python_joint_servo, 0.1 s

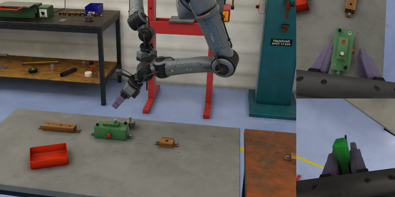R joints 74 44 -127 128 -55 -38 -136, 225 -208 222, 0 0 -100, 85 52 0, 22. L joints -29 -6 -27 107 26 -38 161, 354 58 179, 62 -11 -78, -18 -98 0, 52. Torso joints 749. Base. Camera 165 1768 971, 2 -91 -41, -100 -3 0
right.servo_j([1.283, 0.770, -2.211, 2.230, -0.961, -0.655, -2.373])
right.gripper.move(0.022)
left.servo_j([-0.512, -0.096, -0.469, 1.870, 0.455, -0.667, 2.807])
left.gripper.move(0.052)
torso.move(0.749)
base.move(0.000, 0.000, 0.000)

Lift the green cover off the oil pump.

right.servo_j([1.284, 0.771, -2.211, 2.232, -0.963, -0.655, -2.371])
right.gripper.move(0.000)
left.servo_j([-0.511, -0.113, -0.450, 1.857, 0.437, -0.658, 2.801])
base.move(0.000, 0.000, -0.001)
